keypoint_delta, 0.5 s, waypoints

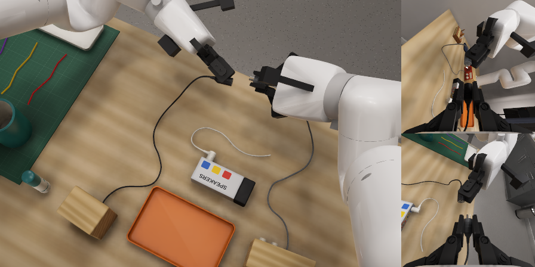R 120 716 356, -64 61 47, 28 -39 88, 15. L 37 738 397, 66 19 -73, -19 -89 -41, 15. Camera 896, 0 94 34, 100 0 0

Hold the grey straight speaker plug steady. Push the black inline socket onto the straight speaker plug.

R488486492507495519496503492 L504508510501469504493446480
